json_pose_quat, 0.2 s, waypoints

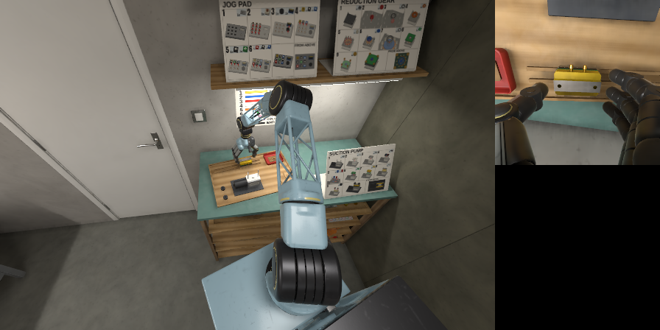R 827 -214 973, 0 2 -100, 17 99 2, 94, tips 0 -60 176, 30 56 178, 0 57 178, -30 57 178. Camera 10 169 1916, 59 -29 -75, -44 -90 0
{"arm": {"position": [0.827, -0.214, 0.973], "rotation": [0.001, 0.085, 0.996, 0.008], "gripper": 0.094, "thumb": [0.000, -0.060, 0.176], "index": [0.030, 0.056, 0.178], "middle": [0.000, 0.057, 0.178], "ring": [-0.030, 0.057, 0.178]}}

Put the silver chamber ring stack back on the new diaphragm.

{"arm": {"position": [0.828, -0.214, 0.941], "rotation": [0.000, 0.085, 0.996, 0.008], "gripper": 0.093, "thumb": [0.000, -0.059, 0.176], "index": [0.030, 0.057, 0.178], "middle": [0.000, 0.058, 0.178], "ring": [-0.030, 0.056, 0.178]}}
